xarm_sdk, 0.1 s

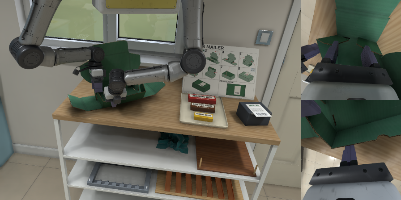R 69 73 61, 45 0 -89, 3 -100 1, 0. L 193 128 87, -19 1 -98, 98 2 -19, 63. Base. Camera -960 308 659, 81 -34 -48, -35 -93 6
right.set_servo_cartesian([69.5, 72.8, 61.0, 179.3, -26.5, 2.1])
right.set_gripper_position(0)
left.set_servo_cartesian([192.7, 128.5, 86.7, -168.9, -0.6, 91.1])
left.set_gripper_position(570)
base.move(0.0, 0.0, 0.0)

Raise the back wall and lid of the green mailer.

right.set_servo_cartesian([89.0, 77.8, 63.5, 180.0, -27.8, 1.8])
right.set_gripper_position(1)
left.set_servo_cartesian([178.7, 124.3, 77.3, -172.0, 0.1, 91.3])
left.set_gripper_position(595)
